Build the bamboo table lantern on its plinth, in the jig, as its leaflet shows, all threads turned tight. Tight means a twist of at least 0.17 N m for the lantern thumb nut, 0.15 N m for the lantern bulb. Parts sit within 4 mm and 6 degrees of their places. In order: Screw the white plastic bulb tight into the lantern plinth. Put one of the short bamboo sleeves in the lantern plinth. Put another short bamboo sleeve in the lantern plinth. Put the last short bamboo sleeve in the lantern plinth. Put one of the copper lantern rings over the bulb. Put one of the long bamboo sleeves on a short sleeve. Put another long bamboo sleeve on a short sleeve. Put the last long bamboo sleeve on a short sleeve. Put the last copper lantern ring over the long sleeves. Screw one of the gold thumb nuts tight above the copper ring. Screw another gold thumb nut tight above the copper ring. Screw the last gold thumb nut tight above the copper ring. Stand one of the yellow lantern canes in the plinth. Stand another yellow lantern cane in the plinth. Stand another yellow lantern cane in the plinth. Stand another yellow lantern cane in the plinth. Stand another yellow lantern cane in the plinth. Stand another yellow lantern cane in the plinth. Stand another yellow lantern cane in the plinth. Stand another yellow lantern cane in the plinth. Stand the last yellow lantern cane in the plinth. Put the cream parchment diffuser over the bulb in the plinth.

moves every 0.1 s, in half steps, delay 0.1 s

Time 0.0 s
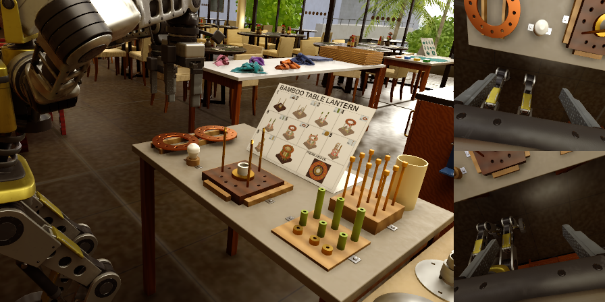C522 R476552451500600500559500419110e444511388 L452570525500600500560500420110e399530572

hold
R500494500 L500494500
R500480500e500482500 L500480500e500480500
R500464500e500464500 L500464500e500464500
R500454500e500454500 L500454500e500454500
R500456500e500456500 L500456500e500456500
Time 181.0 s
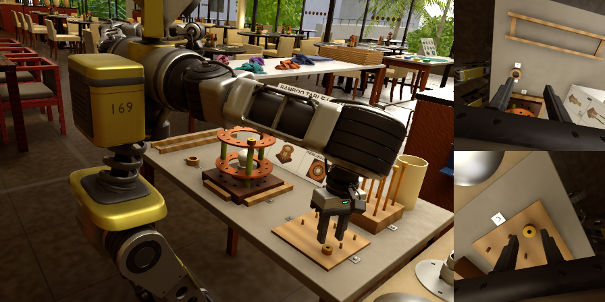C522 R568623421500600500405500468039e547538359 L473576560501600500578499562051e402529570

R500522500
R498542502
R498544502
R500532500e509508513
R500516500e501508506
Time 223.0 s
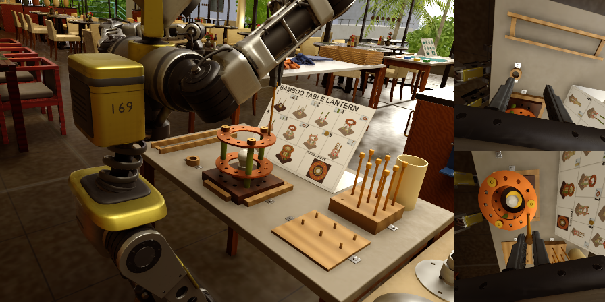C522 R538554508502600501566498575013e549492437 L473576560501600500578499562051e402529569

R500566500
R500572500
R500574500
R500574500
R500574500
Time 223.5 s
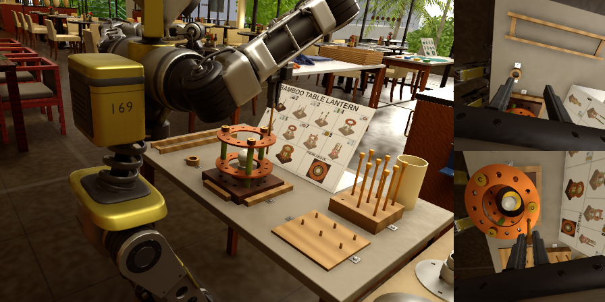C522 R538572508502600501566498575013e552499440 L473576560501600500578499562051e402529569

R500572500
R500568500
R500554500
R500536500
R500516500
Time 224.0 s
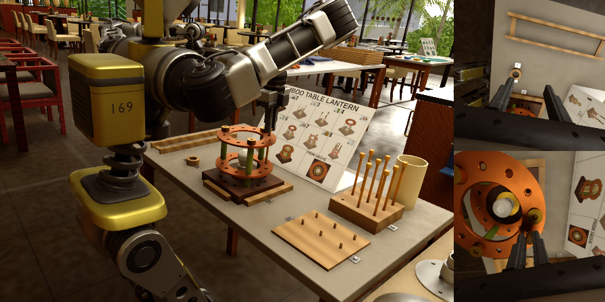C522 R538589508502600501566498575013e554505444 L473576560501600500578499562051e402529570

hold
R500500500
hold
R500500500498500500512
hold
R500500500500500500500
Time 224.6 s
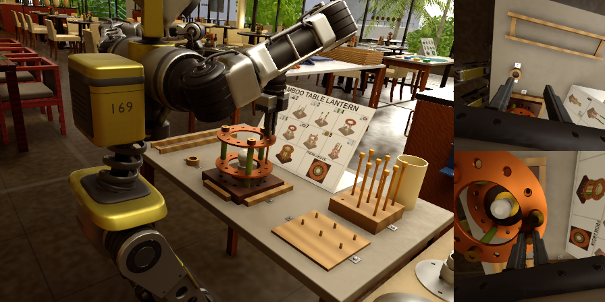C522 R538590508502600500566499575025e554506444 L473576560501600500578499562051e402529570

hold
R500496500
R502474498
R511450495
R538440484
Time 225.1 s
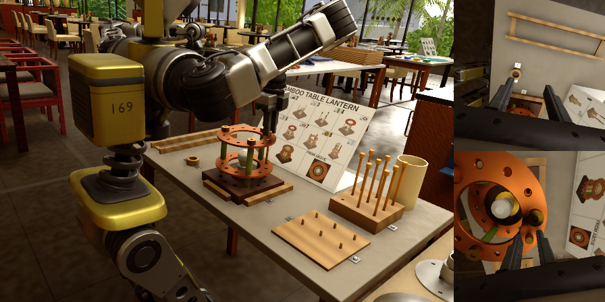C522 R538588508502600500566498575025e554505444 L473576560501600500578499562051e402529570

R567446473
R590460463
R601472458500500500504
R603480457
R605488457498500502500e517510457
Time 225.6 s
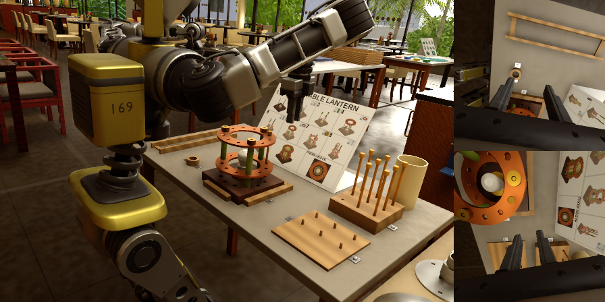C522 R557575501502600501566498575029e558502430 L473576560501600500578499562051e402529569

R605494455
R605500457500500500504
R605506457500500500500
R603510457
R595522460
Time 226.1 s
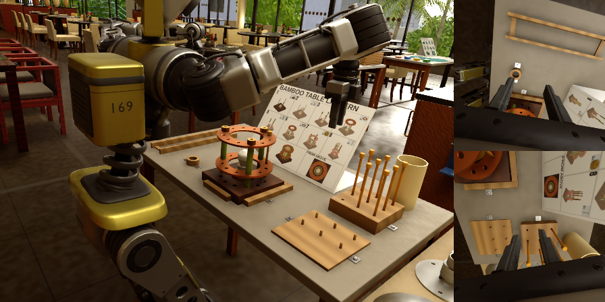C522 R588574488500600500566500575033e563509420 L473576560501600500578499562051e402529569

R582534466
R550542479
R521542492
R504526500
hold
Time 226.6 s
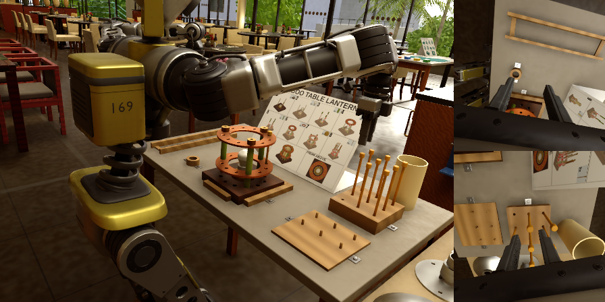C522 R602584481500600500566500576033e566516421 L473576560501600500578499562051e402529569

R500500502500500500500
hold
hold
R500522500
R500542500
